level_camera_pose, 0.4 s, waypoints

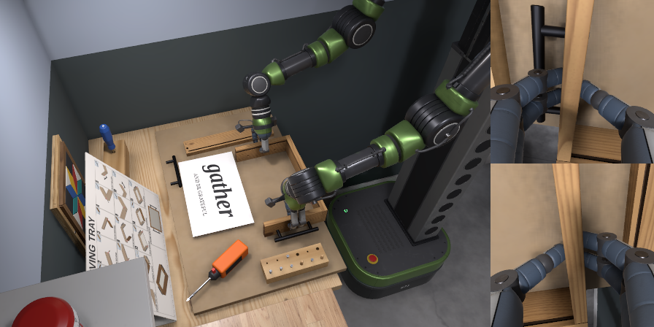R 27 1037 936, -3 100 9, -28 -9 95, 9, tips 0 -13 144, 12 13 146, -12 13 146. L 112 1038 647, 2 100 -9, -29 9 95, 9, tips 0 13 144, 12 -13 146, -12 -13 146. Base. Camera 1951, -2 77 64, 100 3 0
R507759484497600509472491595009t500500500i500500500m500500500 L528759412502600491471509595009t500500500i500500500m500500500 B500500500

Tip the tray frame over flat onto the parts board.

R507759484497600509472491595011t500498500i500502500m500502500 L528760412502600491471509595012t500502500i500498500m500498500
